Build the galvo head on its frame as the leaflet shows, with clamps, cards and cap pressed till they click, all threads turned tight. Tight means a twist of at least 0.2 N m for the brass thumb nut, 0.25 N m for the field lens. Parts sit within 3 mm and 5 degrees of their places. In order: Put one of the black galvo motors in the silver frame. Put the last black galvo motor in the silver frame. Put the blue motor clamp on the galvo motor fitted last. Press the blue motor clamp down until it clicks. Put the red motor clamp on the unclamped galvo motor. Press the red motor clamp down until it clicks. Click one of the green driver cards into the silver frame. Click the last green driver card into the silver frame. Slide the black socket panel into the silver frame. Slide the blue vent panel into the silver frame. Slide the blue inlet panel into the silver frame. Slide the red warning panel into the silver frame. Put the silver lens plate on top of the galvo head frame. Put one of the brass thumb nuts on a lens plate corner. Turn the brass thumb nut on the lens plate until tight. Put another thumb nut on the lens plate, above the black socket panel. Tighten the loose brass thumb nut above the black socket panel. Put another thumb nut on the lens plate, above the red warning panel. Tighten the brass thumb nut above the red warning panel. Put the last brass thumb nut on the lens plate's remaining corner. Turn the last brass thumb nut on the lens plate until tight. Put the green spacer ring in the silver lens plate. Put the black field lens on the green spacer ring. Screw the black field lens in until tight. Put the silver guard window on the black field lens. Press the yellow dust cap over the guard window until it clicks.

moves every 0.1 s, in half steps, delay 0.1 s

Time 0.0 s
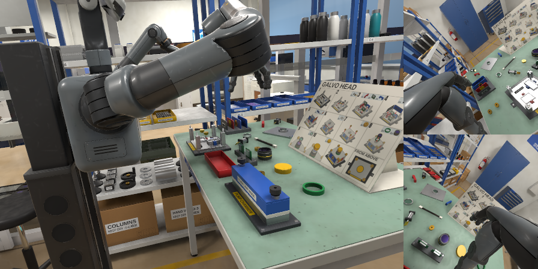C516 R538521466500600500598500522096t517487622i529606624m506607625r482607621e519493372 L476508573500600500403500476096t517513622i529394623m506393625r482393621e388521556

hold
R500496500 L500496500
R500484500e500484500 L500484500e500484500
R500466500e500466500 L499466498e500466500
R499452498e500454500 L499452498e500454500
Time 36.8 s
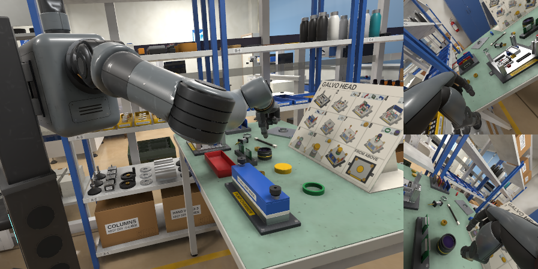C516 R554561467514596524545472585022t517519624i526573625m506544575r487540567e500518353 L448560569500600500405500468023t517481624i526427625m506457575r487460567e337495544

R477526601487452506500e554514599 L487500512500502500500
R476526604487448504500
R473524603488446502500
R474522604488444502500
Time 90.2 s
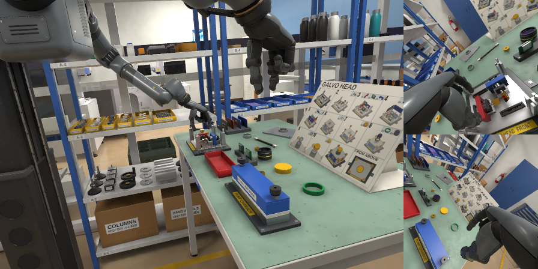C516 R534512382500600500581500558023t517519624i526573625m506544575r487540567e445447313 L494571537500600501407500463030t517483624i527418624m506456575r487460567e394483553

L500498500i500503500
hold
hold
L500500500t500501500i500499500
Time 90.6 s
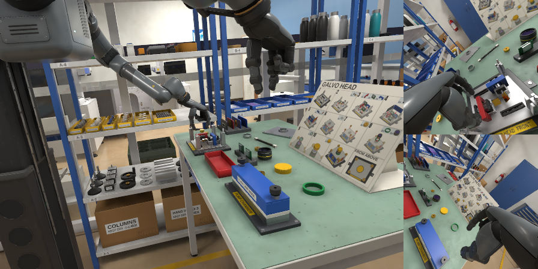C516 R534512382500600500581500558023t517519624i526573625m506544575r487540567e445447313 L494570537500600501407500463027t517484624i526424625m506456575r487460567e394482553

Lt500507501i501491502m500499511
Lt500517501i502481501m500488532
Lt500525499i502475499m500458546
Lt500522497m500444536
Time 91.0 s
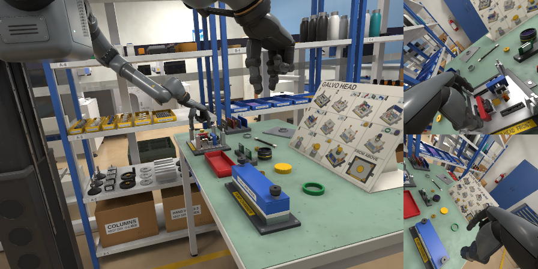C516 R534512382500600500581500558023t517519624i526573625m506544575r487540567e445447313 L494570537500600501407500463047t517495625i527410627m506452598r487460567e394482553

Lt500514497i501488497m500454518
Lm500471502
hold
hold
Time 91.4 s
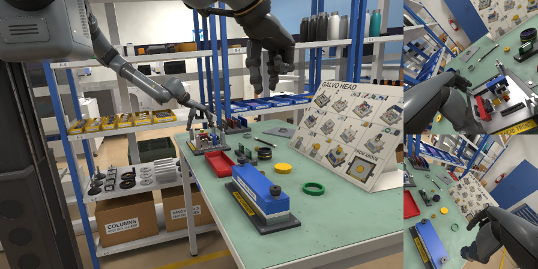C516 R534512382500600500581500558023t517519624i526573625m506544575r487540567e445447313 L494570537500600501407500463096t517513622i529396624m506396625r487460567e394482553

L503470497t500495502i499505501m500507500
L510442491497500499500t500489502i499511501m500512500
L523440472497504499500t500489501i499510500m500512500
L537458451t500488501i499508499m500512500
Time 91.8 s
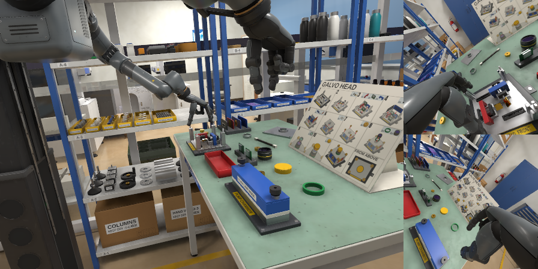C516 R534512382500600500581500558023t517519624i526573625m506544575r487540567e445447313 L495562535500600500407500463087t517507623i528404626m506402625r487460567e394479555

L552478432500506500500i499507499m500512500e550524487
L562492422500508500500i499511500m500512500e564536476
L565500419500508500500t500497498i499511500m500512500e567542467
L563506420500506500500t500493499i499511500m500512500e567544460
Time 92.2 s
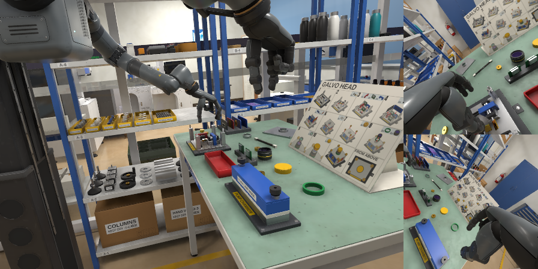C516 R534512382500600500581500558023t517519624i526573625m506544575r487540567e445447313 L507558521500600500405500468064t517497624i527416625m506417625r487460567e403483552

L563512418500506500500t500490500i499511500m500512500e569542453
L559518421500506500500t500489500i499512500m500505500
L560524423500506500500t500489500i499506500m500505500
L562530422500506500500t500490500i500504500m500503500
